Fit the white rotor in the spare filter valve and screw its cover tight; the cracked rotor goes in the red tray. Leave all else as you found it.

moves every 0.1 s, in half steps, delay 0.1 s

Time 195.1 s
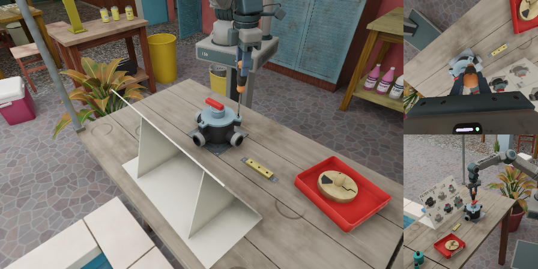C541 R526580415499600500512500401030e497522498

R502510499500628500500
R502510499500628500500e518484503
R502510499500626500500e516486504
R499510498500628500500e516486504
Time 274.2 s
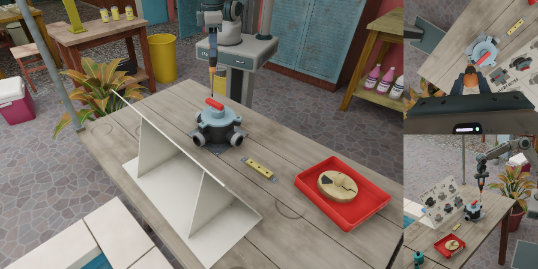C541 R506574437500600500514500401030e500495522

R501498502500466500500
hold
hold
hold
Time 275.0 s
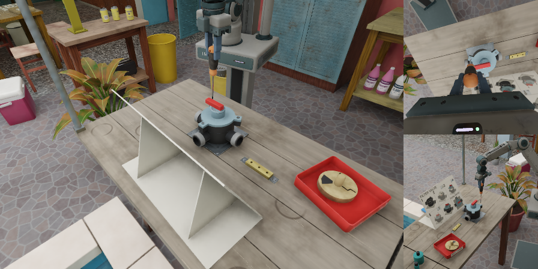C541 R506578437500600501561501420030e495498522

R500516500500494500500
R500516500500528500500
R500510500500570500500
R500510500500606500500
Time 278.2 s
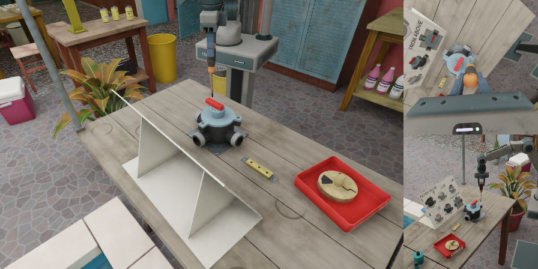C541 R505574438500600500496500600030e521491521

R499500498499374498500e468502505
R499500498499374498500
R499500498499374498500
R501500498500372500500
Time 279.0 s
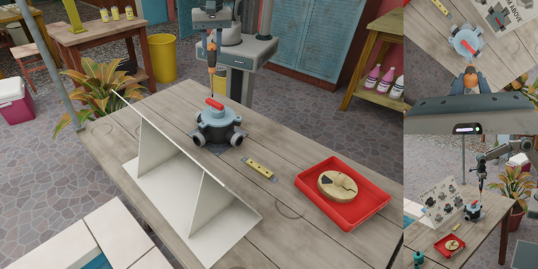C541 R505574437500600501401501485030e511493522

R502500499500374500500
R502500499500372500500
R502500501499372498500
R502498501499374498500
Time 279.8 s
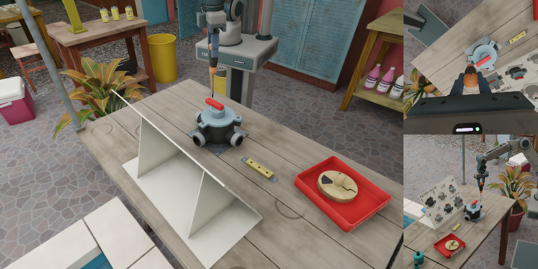C541 R506575437500600500534500406030e500495523

hold
hold
R501500502500500500500
R501498502
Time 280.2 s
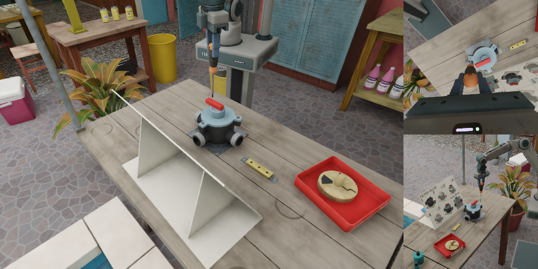C541 R506575437500600500537500407030e500496523

R500500500500494500500
R502512499500468500500
R502524501500442500500
R501526502499440498500
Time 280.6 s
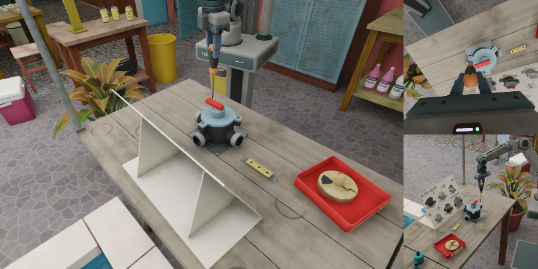C541 R506577437500600500555501417030e498497522

R499520502499460498500e477512498
R501518502500494500500
R500516500500528500500
R502510499500570500500
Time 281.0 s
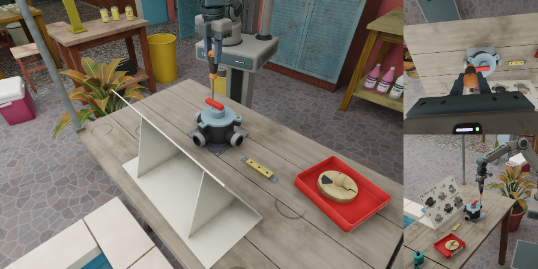C541 R506580437500600500562500422030e496498522

R499510498500606500500
R499508498502624499500
R499508498502628499500
R498508499500630500500
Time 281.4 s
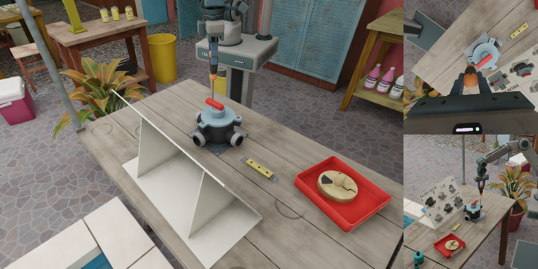C541 R506581437500600500500500400030e500496521

R498508501500630500500
R498508501500630500500
R498508501502628499500
R498506501502628499500
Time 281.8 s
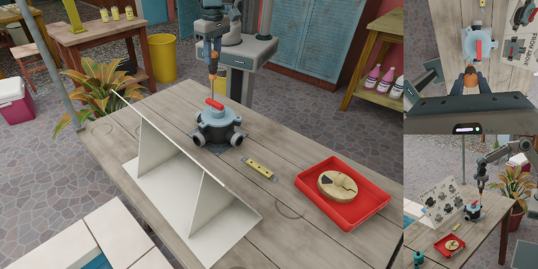C541 R505581437500600500415500447030e508494521

R498506501502630499500
R499506502502630499500
R499506504500630500500
R499506504502628501500
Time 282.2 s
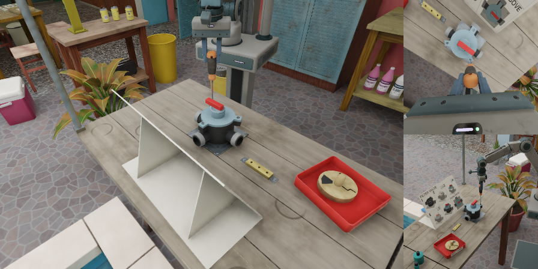C541 R505581437500600500406500533030e514493520

R501506504502628501500
R501506502502630499500
R501506504502630499500
R501506504502630499500
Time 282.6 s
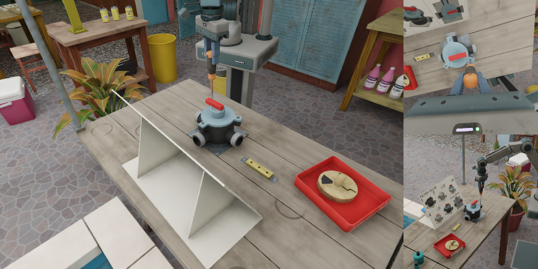C541 R505581438500600499467501594030e519492520

R502506501502630501500
R502506501502630501500
R502506501502628499500
R502506501502628499500
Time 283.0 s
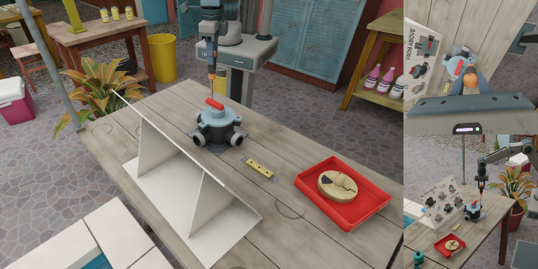C541 R505581438500600500553500585030e525492519

R502502501502618499500
R502490501502560499500
R501474502502492499500
R499462502500430500500
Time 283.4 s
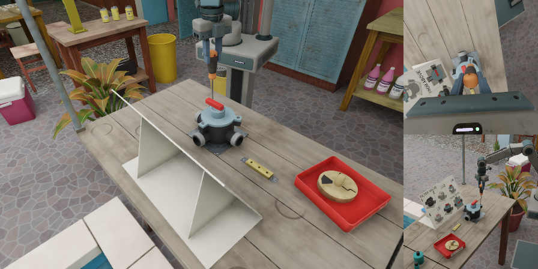C541 R506579438500600501584499555030e528492519

R496466501500394500500
R498480499499376498500
R497492497499372498500
R498498499499374498500
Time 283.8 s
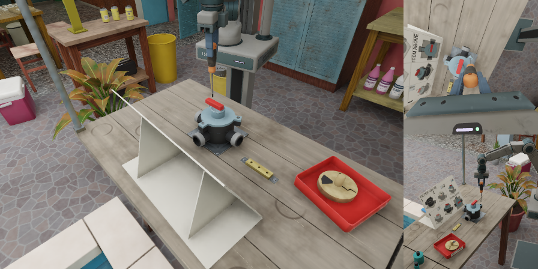C541 R505574438500600500518500598030e523491521

R498500501499374498500
R499500498499374498500
R499500498500372500500
R499498498500372500500
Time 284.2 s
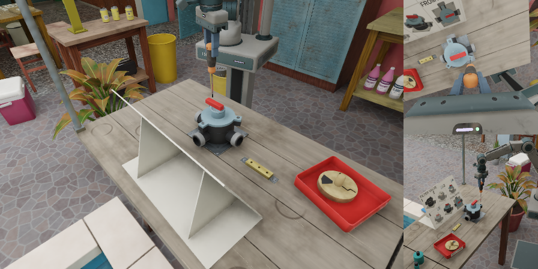C541 R505574437500600500435500576030e518492521

R501500498499372498500
R501500498499374498500e468504503
R501500498500374500500
R501498498500374500500
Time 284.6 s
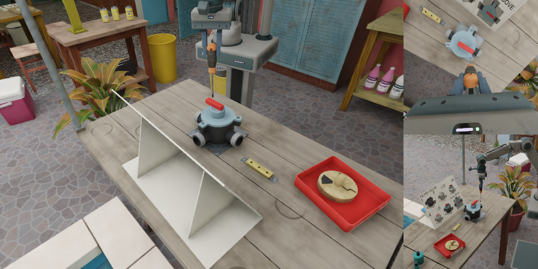C541 R505575437500600501400500508030e514492521

R504498499499372498500
R502498499499372498500
R502500501499372498500
R502500501499374498500
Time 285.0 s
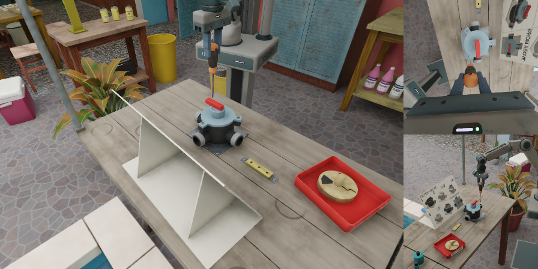C541 R506575437500600501440501420030e507494522

R502500501500374500500
R501498502498374501500
R501498502499384498500
R501498502499424498500
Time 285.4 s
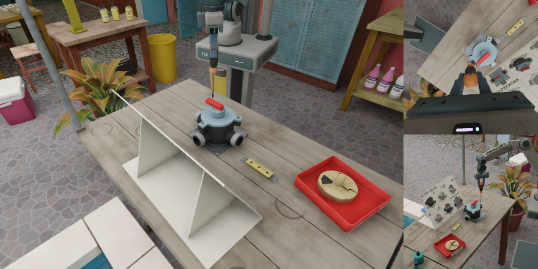C541 R506575437500600500523500403030e502495522

R501500502500466500500
hold
hold
hold
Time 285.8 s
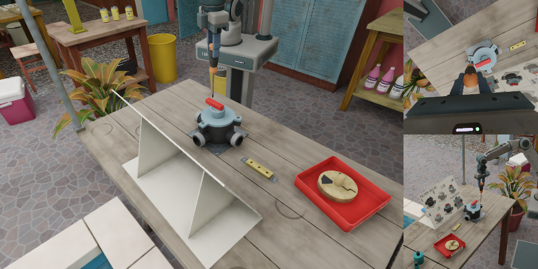C541 R506575437500600500537500407030e501495523

R498512501500468500500
R499524502500438500500
R499528502499438498500
R500520500499460498500
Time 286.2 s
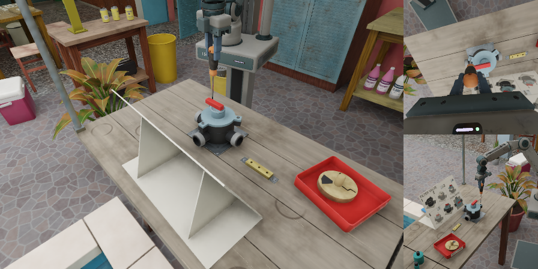C541 R506578437500600500560500420030e499496522

R500516500500494500500
R500516500500528500500
R500510500500572500500
R499510498500606500500
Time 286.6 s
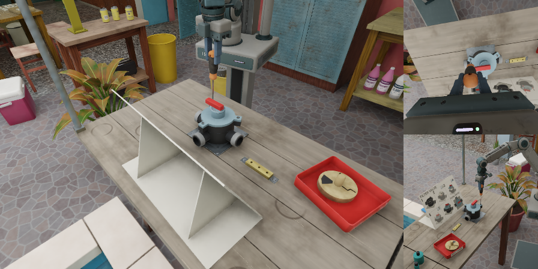C541 R506581437500600500558500419030e498497521

R499508498502624501500
R498508499502628501500
R496508501500628500500
R496508501500630500500
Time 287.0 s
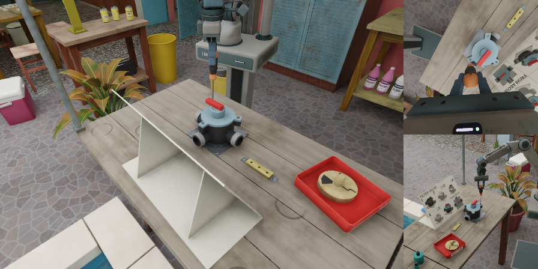C541 R505581437500600500467500406030e505495521

R496508501502630501500
R498508501502630501500
R499506502502628501500
R497506503501628502500
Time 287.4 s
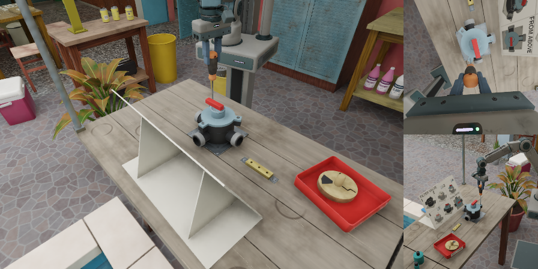C541 R505581437500600500410500457030e510494520

R497506503502630501500
R499506502502630501500
R499506504502630501500
R499506504502628501500
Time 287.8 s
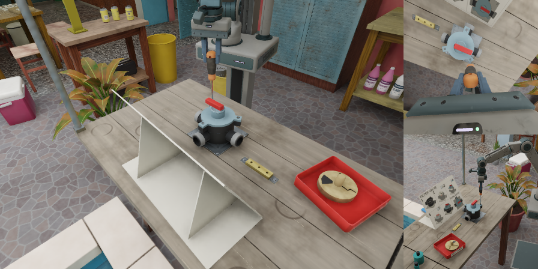C541 R505581437500600500410500544030e515493520

R501506504502630501500
R501506504502630501500
R501506504502630501500
R501506504502628501500
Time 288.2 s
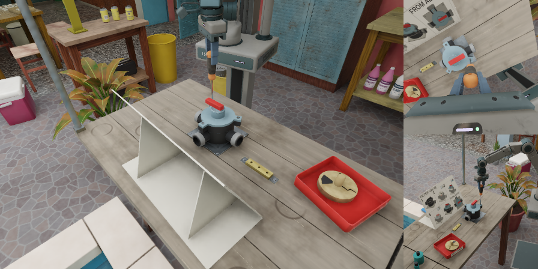C541 R505581438500600499478501598030e521492519

R501506502502628501500
R502506501502630501500
R502506501502630501500
R502502501502618499500
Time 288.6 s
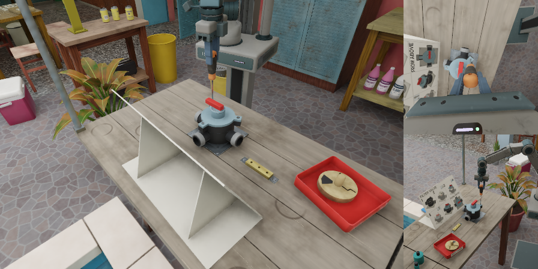C541 R506581438500600500562500578030e526493518

R501490502502560499500
R499474502502490499500
R499462502502428499500
R496466501499394498500
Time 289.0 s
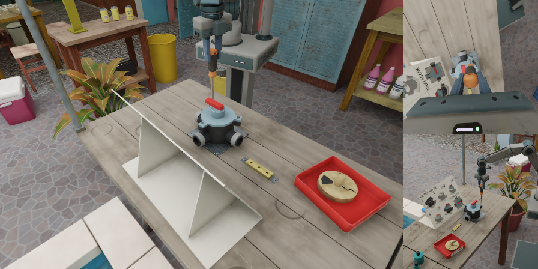C541 R506578438500600500580500560030e529493518

R498480499499378498500
R498492499499374498500
R498498499499372498500
R498500499498372499500
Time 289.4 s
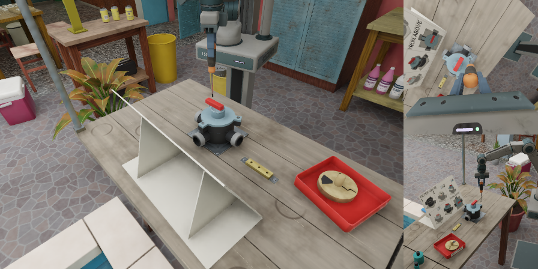C541 R505574438500600501496499600030e523491520

R498500499498374499500
R500500500500374500500
R499500498500374500500
R501500498500372500500
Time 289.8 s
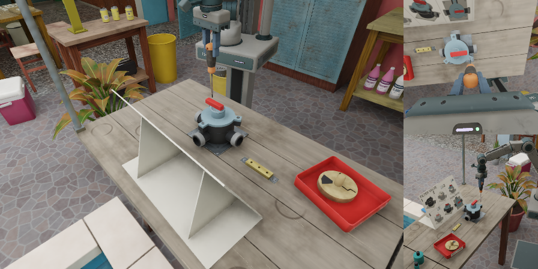C541 R505575438500600500427500568030e519491521

R499498498499372498500
R502498499499372498500
R501500498500376500500
R502500499500384500500
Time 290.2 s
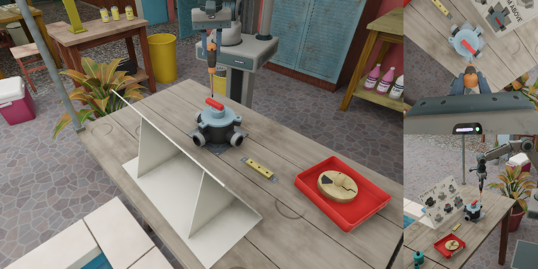C541 R505575437501600500401501485030e515492521

R502498499500424500500
R500498500500466500500
hold
hold
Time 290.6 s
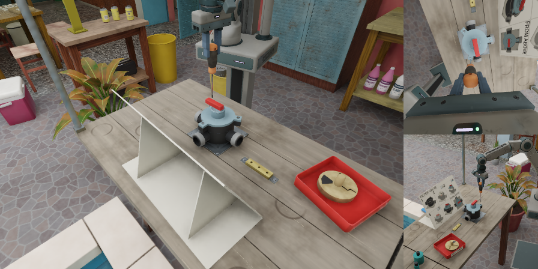C541 R505575437500600501418500443030e512493521

hold
hold
R502512499499486498500
R504524499499472498500
R502528499500472500500
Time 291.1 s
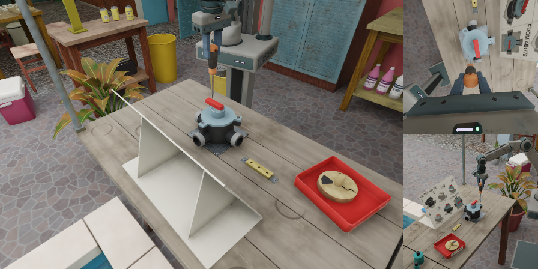C541 R506577437501600500423501436030e511493521

R500520500500484500500
R500516500500506500500
R499514502500530500500
R501510502500556500500
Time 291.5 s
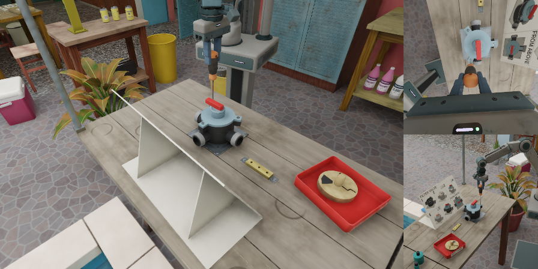C541 R505581437500600500422500437030e511494520

R501510502500580500500
R500508500500602500500
R499508502500618500500
R499510502500626500500
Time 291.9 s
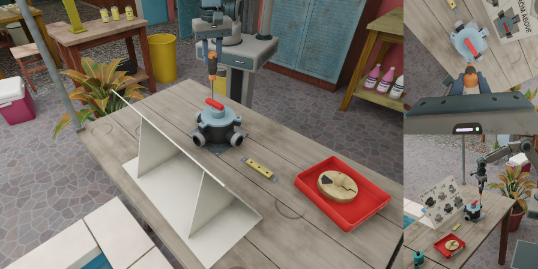C541 R505581437500600500400500499030e515493520

R501510502500628500500
R501510502502630499500
R501510502502628499500
R502510501502614499500
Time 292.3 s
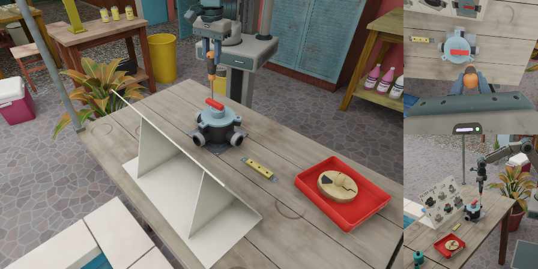C541 R505581437500600500428500570030e519493519

R502510501500600500500
R502510501500592500500
R502510501500590500500
R502510501502578499500
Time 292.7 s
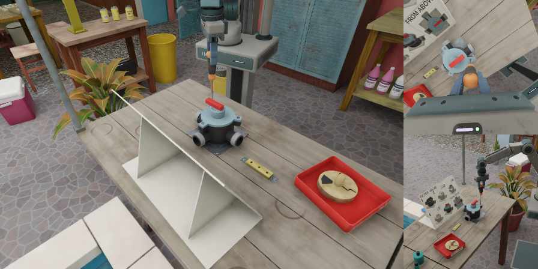C541 R505581438500600500496500600030e524493519

R502510499502562499500
R500510500501538498500
hold
R501510502499508498500
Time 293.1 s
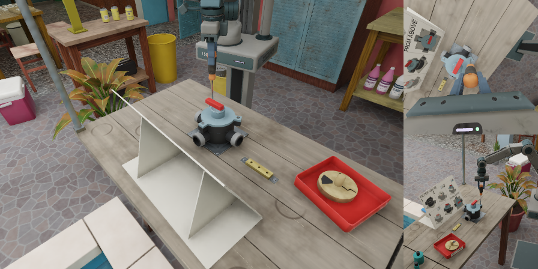C541 R505581438500600500522500598030e526493518

hold
hold
R500496500502502499500
R498482501502500499500
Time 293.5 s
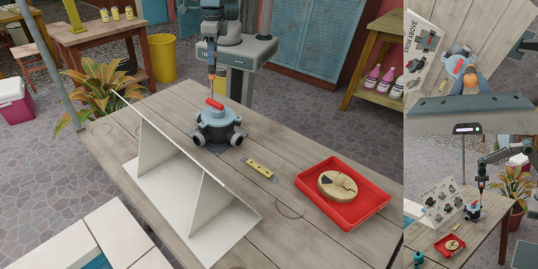C541 R506581438500600500522500598030e526493518

R482476503504504499500
R459474509504512501500
R430504515509528504500
R407526517514542504500
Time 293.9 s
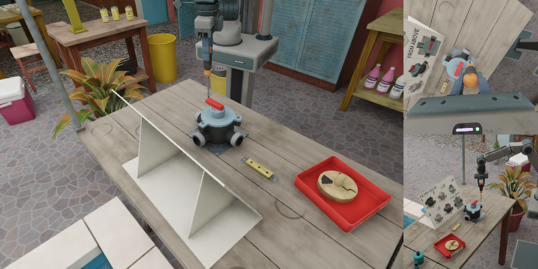C541 R498578439499600504531497595030e524493517

R394540521516552506500
R386544523515556508500
R384546524514556513500
R386546523514556513500
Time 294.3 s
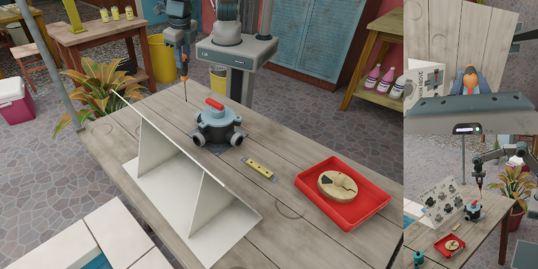C541 R475587444497599515565490576030e517501509

R388544523514554515500
R386544523513554515500
R386544523513554517500
R390544522514552519500
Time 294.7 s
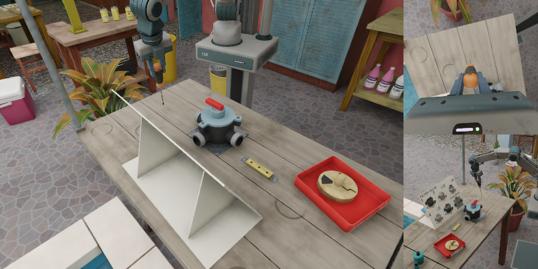C541 R452596448495596526589492544030e507514499

R404538520511546518500
R423530515508536514500
R457516510505520509500
R485506504
